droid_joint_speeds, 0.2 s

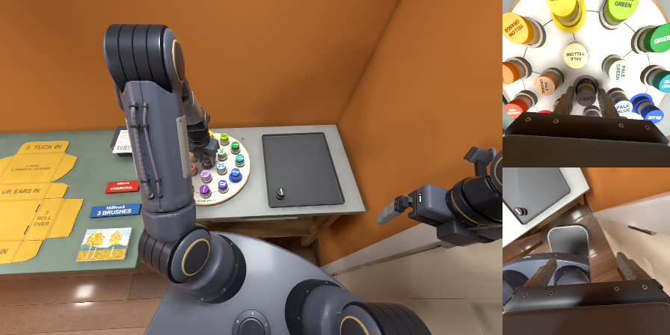R joints -19 -16 -2 120 -20 83 21, 261 -228 314, 0 0 -100, 0 -100 0, 110. L joints -4 35 -36 112 4 29 -20, 390 357 48, 0 0 -100, 14 -99 0, 44. Torso joints 530. Base. Head 22 58. Camera 35 26 729, 49 20 -85, 38 -93 0

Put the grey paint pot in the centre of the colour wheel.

[0.00, -0.01, 0.00, 0.01, 0.00, 0.00, 0.00, 0.00, -0.28, -0.32, -0.20, 0.01, -0.16, 0.33, 0.13, 0.60, 0.001, 0.000, 0.000, 0.00, 0.00, 0.00]
